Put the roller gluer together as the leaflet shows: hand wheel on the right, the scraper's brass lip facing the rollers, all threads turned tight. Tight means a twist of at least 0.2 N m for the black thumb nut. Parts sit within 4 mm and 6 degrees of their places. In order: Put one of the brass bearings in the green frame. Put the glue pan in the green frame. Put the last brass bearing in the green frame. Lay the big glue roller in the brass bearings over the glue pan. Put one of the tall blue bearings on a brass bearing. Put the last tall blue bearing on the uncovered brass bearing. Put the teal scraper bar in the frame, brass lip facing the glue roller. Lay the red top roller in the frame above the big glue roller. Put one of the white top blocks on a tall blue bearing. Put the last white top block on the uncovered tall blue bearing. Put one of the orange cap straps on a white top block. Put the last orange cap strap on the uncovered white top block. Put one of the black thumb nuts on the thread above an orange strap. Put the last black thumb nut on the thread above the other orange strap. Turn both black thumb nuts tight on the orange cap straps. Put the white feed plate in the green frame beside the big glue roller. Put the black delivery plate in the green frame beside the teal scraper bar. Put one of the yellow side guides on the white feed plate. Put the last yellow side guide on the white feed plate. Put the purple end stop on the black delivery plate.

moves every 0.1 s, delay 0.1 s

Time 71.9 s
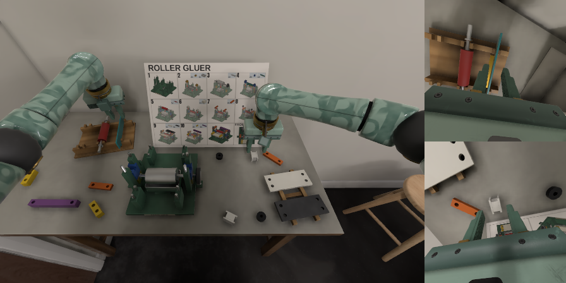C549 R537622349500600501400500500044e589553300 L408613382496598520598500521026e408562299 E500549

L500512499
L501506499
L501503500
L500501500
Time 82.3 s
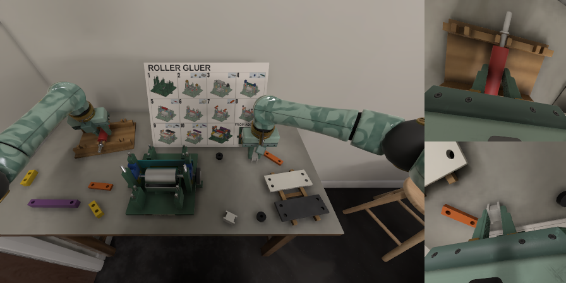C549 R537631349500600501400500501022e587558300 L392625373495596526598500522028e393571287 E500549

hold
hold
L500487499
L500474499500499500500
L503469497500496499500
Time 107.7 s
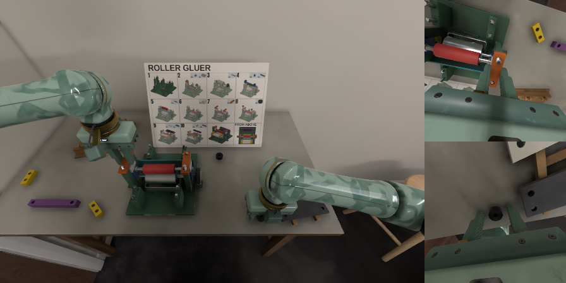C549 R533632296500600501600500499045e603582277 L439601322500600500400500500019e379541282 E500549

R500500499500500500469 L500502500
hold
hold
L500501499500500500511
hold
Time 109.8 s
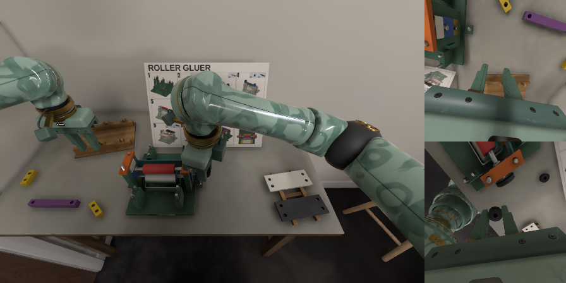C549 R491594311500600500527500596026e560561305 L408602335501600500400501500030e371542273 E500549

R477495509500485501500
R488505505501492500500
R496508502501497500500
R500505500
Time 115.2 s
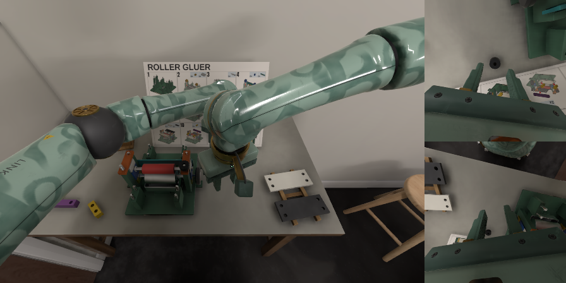C549 R506599303500600501406500465035e573518303 L505622349500600500413500549047e447556306 E500549

R503510488500536500500
R502507493500522500500
hold
R500500499500501500500 L500500500
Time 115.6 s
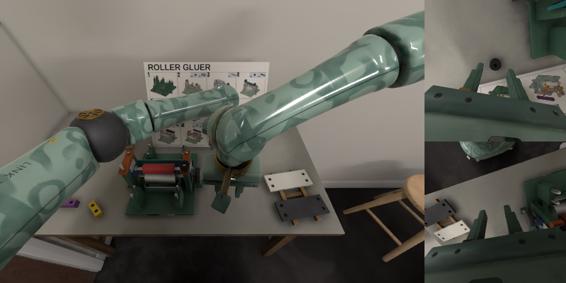C549 R508603299500600501400500507035e571514303 L505624349500600501414500550047e448558305 E500549

hold
hold
L500506500
L500513500
L500516499
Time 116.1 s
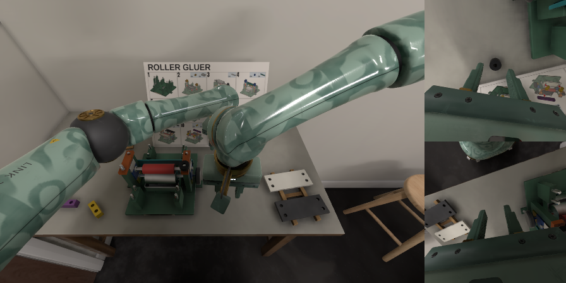C549 R508603299500600501400500507035e571514303 L505625349500600501413500550047e449558305 E500549

L500514499
L500510499
L500506500
L500503500
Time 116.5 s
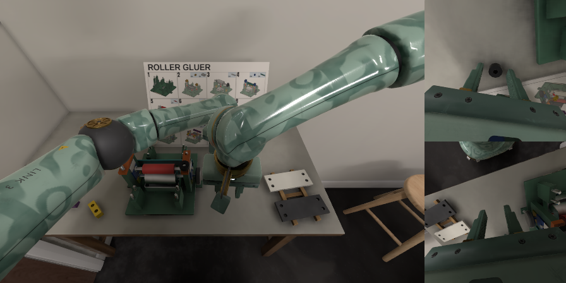C549 R508603299500600501400500507035e571514303 L505631349500600501414500550047e450562304 E500549

L500502499
hold
hold
L500499500500500500460
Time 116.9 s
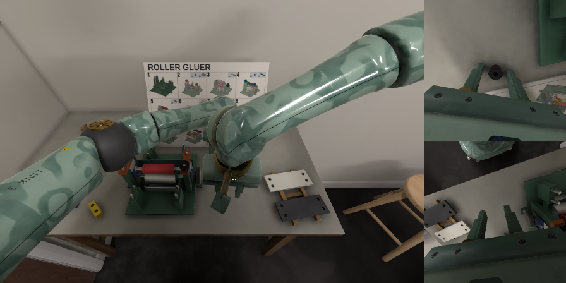C549 R508603299500600501400500507035e571514303 L505632349500600501414500550047e450562304 E500549

L500499500500500500460
L500499500500500500460
hold
hold
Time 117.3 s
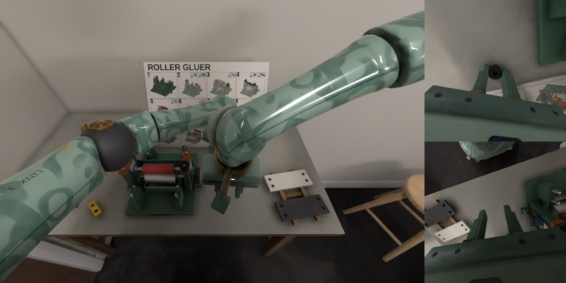C549 R508603299500600501400500507035e571514303 L505632349500600501414500550025e451562304 E500549

hold
L499489500
L496478502500501500500e493486504
L485471506500504500500
L471468509500506500500
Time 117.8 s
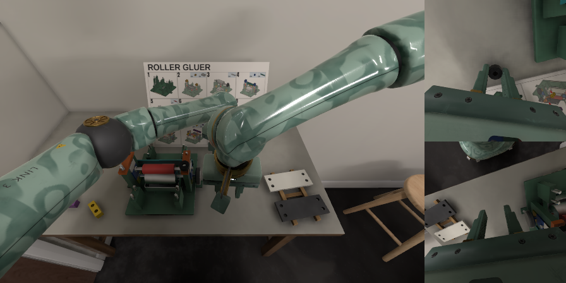C549 R508603300500600501400500507035e571514303 L504628350500600501414500551025e449560305 E500549

L458467507499508500500
R499499500 L451467502499509500500
L449467493499510500500
L449468484499511500500
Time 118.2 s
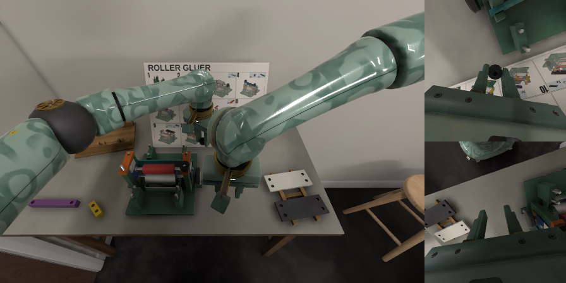C549 R508604300500600501400500507035e571515303 L487614353500600501420500560025e431553307 E500549

L450471478499512501500
L451473472499512501500
L453475466499511500500
L455477462499511500500
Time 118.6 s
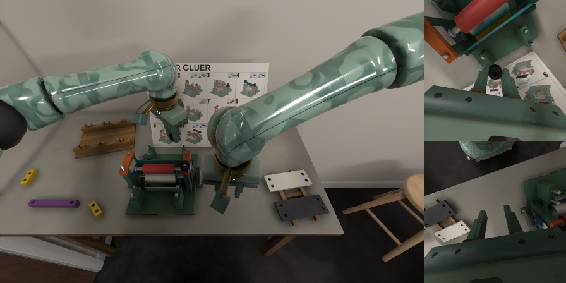C549 R508604300500600501400500507035e571515303 L465601344500600501432499573025e406546302 E500549

L458480459499511501500
L462483457499510501500
L468489458498508500500
L475495464498506500500
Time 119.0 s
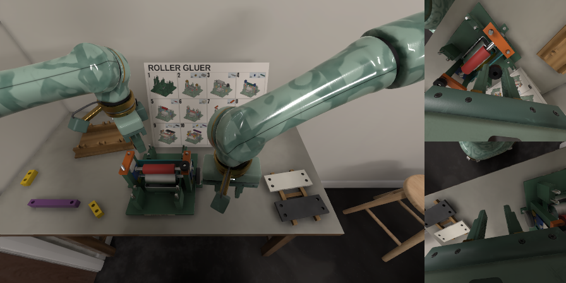C549 R508604300500600501400500507035e571515303 L447592327500600502445499583025e385541289 E500549

L485503477499504501500
L494509488
L499507495
hold
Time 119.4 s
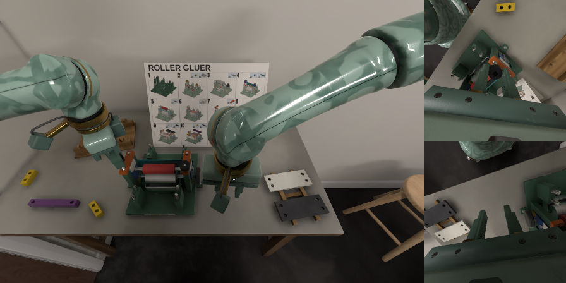C549 R508603300500600501400500507035e571515303 L439593316500600501450499587025e377541280 E500549

hold
L500501500
L500503500
L500506500
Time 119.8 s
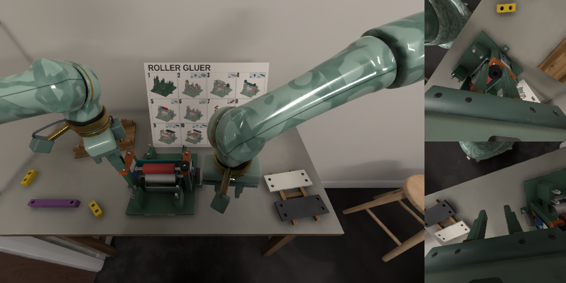C549 R508603300500600501400500507035e571515303 L439594316500600501450499587025e377542280 E500549

L500507499
L500507499
L500506499
L500505500500500499500
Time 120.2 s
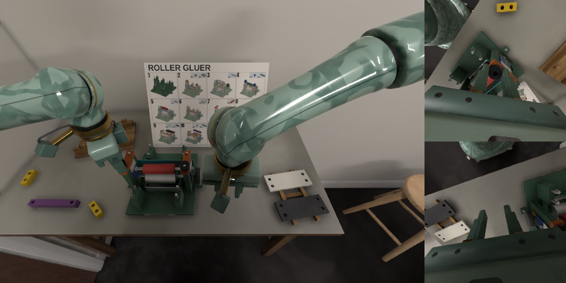C549 R508603300500600501400500507035e571515303 L439597316500600501450499587025e377543280 E500549

L500503500
hold
hold
R499491500500481500500
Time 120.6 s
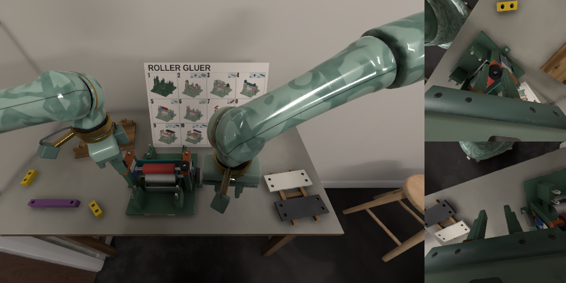C549 R508603300500600501400500507035e571515303 L439598316501600501451500587025e376544280 E500549

R498483500500462500500
R497482501500456500500
R495484503500456500500
R493487504500456500500
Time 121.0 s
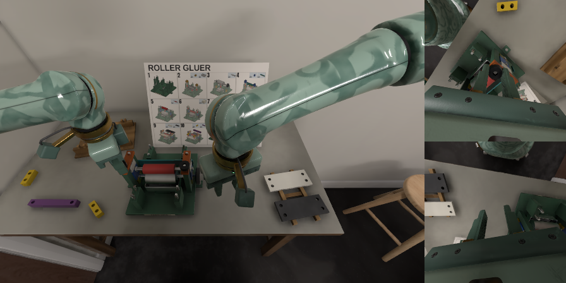C549 R506597300500600501411500455035e573515303 L439598316501600501451500587025e376544280 E500549

R492490504500456500500e500515504
R490491505500456500500
R489493506500456500503
R489494506500456500500
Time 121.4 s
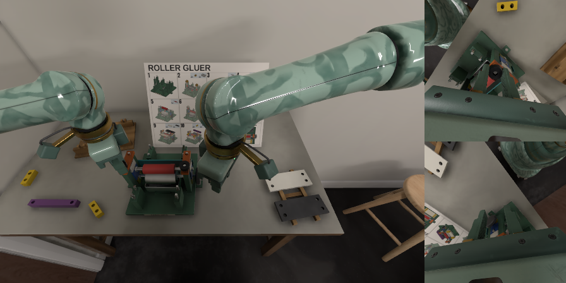C549 R502593303499600501459500409036e573521304 L439598316501600501451500587025e376544280 E500549

R489495506501456500500
R490495506501456500500
R490495506500456500500
R489495506500456500500
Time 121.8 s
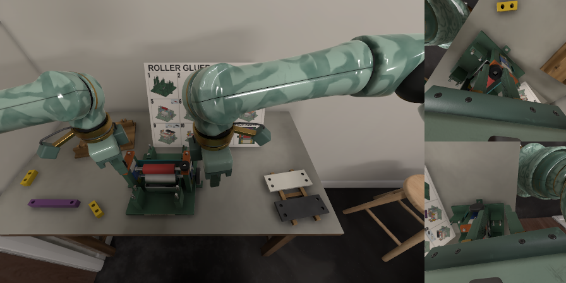C549 R498590305499600501525501403038e570527306 L439598316501600501451500587025e376544280 E500549

R489495506501456500503e490518503
R489495505501456500500
R490496505500456500505
R490496506500456500500
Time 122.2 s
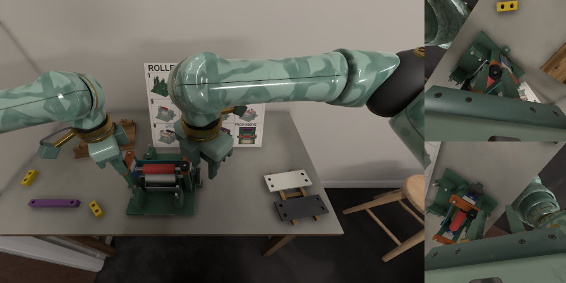C549 R493588308499600500580501441043e566534308 L439598316501600501451500587025e376544280 E500549

R489495506501456500500
R489494506501456501500
R489495506500456501500
R489495506500456500500e485517500
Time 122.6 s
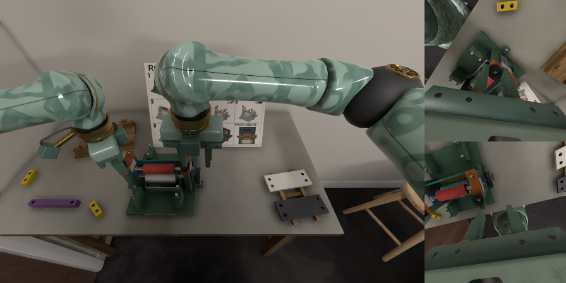C549 R488586311499600500600501504043e561540308 L439598316501600501451500587025e376544280 E500549

R488496507501456500500e483518499
R487498507501456500500e483517498
R487501506500456500500e482518496
R490507505500456500500e485523495
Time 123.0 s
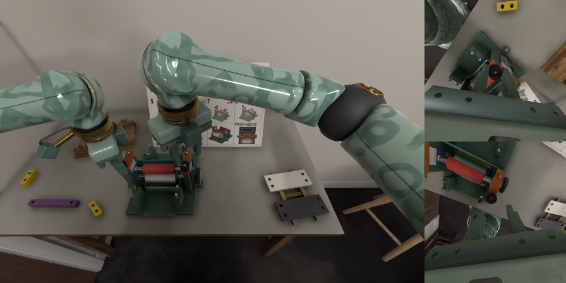C549 R483584314500600500575500566043e554547308 L439598316501600501451500587025e376544280 E500549

R493513504501458501500e490522495
R496518502501462501500e495521495
R498520501500469500500e496524494
R499520500500482500500
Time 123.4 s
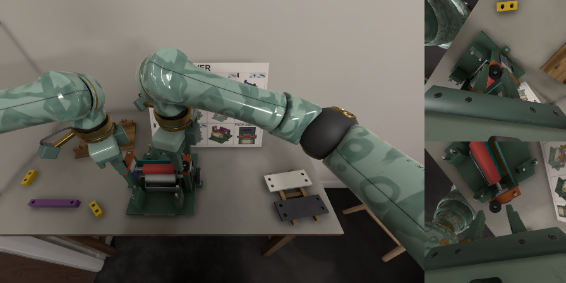C549 R480591316500600500524500597043e549557305 L439598316501600501451500587025e376544280 E500549

R500518499500494500460
R501511499501499500460
R501504500501500500460
R500501499
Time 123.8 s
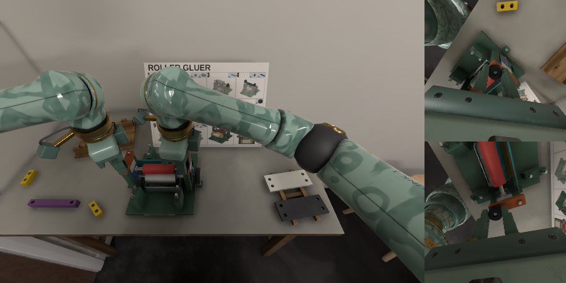C549 R480597316500600501513499599025e548564303 L439598316501600501451500587025e376544280 E500549

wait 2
R500502500500524500500 L500500499500523500500
R500503499499547500500 L500500499500547500500
R501503499499554500500e506486504 L500500499500554500500
R501503499499555500500 L500500499500555500500
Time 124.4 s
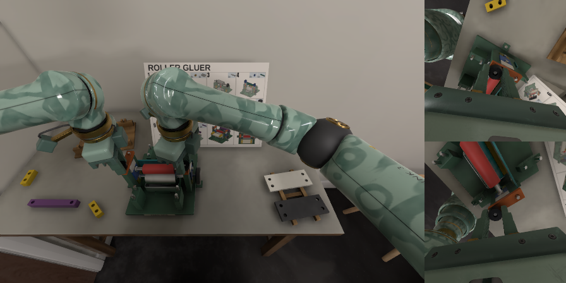C549 R480597316499600501554500584024e550559305 L439598316501600501494500600024e377547279 E500549

R501503499499556500500 L500500500500555500500
R501503499499556500500 L500500500500555500500
R500503498499556499500e503485504 L500500500500554500500
R500503498499556499500 L500500500500555500500
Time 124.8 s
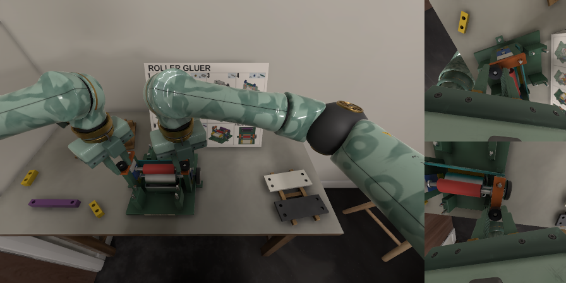C549 R480598316499600501596501526024e552553307 L439599316500600500562500578024e377550279 E500549

R500503498499556500500 L500500500500555500500
R500503498499556500500 L500500500500555500500
R500503498499556500500 L500500500500554500500
R499503498499556500500 L500500500500554500500
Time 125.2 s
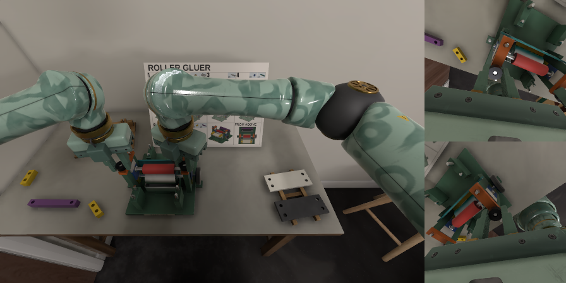C549 R480597316499600501584501445024e552545308 L439598316500600500600500505024e378554279 E500549

R499503498499556500500e499486500 L500500500500555499500e504515499
R499503498499556500500 L500500500500555499500
R499503499499556500500 L500500500500555500500
R499503499500556500500 L500500500500555500500
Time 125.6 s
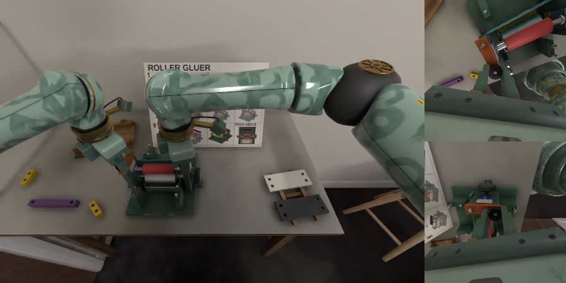C549 R480597316500600501515501401024e552537308 L439598316500600500571500430024e379560279 E500549

R499503499500556500500 L501500500500555499500
R499503499499552500500 L501500500500551499500e507516499
R499503499500533500500 L501500500500531500500
R499503500500512500500 L501500500500510500500
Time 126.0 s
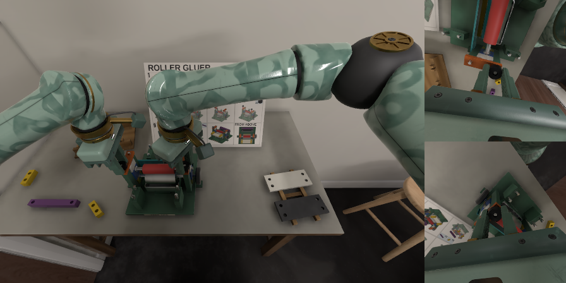C549 R480597316500600501439500421024e551529307 L439598316500600500497500400024e381566278 E500549

hold
L500500500500500499500
hold
hold
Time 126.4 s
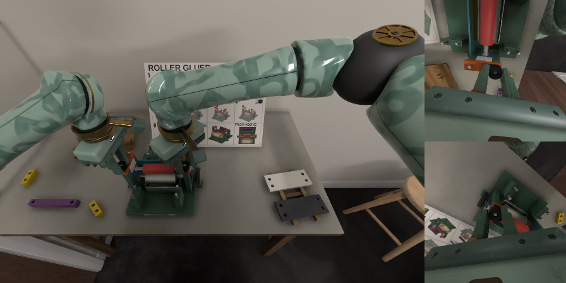C549 R480597316500600501431501427024e550528307 L439598316500600500487500401024e382567278 E500549

R499502500500479500511 L501499500500478500511
R499502500500457500500 L501499500500457500500
R500502500500449500500 L500499500500450500500
R501499500500449500500 L500499499500449500500
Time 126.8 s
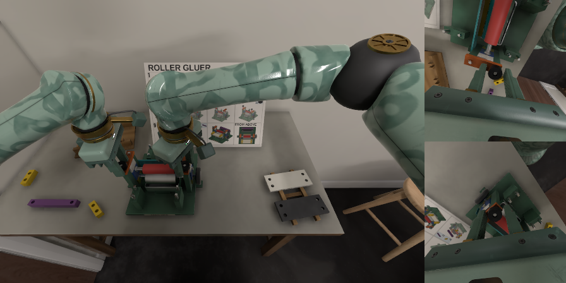C549 R480598315500600501458500409035e551531307 L439598316500600500520500402035e381564279 E500549

R500499499500449500500 L500499499500449500500e496490500
R500500500500449501500 L500500499500449499500
R500500500500449500500 L500500500500449500500
R500499500500449500500 L500499500500449500500
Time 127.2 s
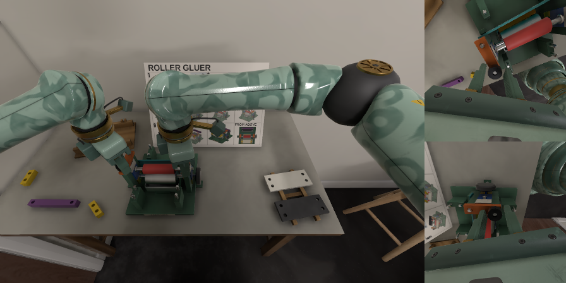C549 R480598316499600500534500406035e552539308 L439598316500600500583500444035e379558279 E500549

R500499499500449500500e500520498 L500499499500448500500
R500500499501449500500 L500500499500449500500
R500500500501449501500 L500500500500449500500
R500500500500449500500 L500500499500449500500
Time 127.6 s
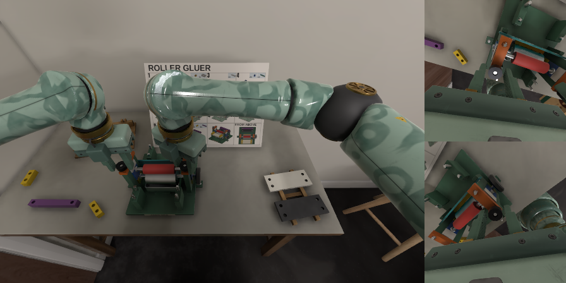C549 R480598316500600500591500458035e552548307 L439598316500600500598500520035e378553279 E500549

R500500499500449500500 L500499499500449500500
R500500499500449500500 L500499499500449500500
R500500499500449500500e496519496 L500499500500449500500
R500500499500449501500 L500500500500449500500
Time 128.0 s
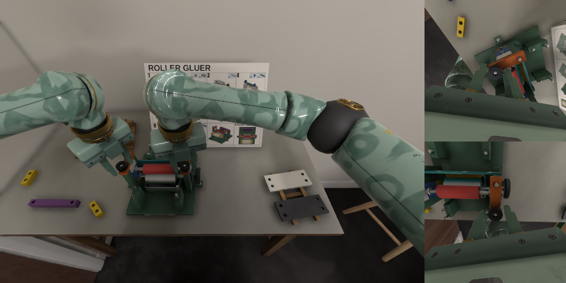C549 R480598316500600500590500543035e551557306 L439598316500600501547499588035e377548279 E500549

R499500500500449501500 L500500499500449500500
R500499500501449500500 L500499499500449500500
R500500499501449500500 L500499499500449500500
R500500499500453500465 L500500499499453500465
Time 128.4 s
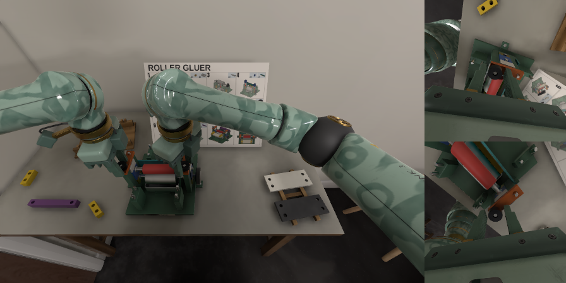C549 R480598316500600500542500591035e549561304 L439598316500600501480499598035e376544279 E500549

R500500499500471500500e499503499 L500500500499471500500
L500499500500490500500
R500500499500499500500
hold
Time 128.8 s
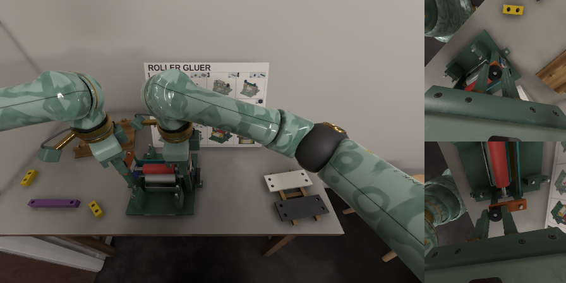C549 R480598316500600501498499600024e548564303 L439598316500600500439500579024e376542280 E500549

hold
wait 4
R500500499500522500500 L501498500500522500500
R500500499500544500500 L501499500500543500500
R501500499500551500500 L501499500500550500500
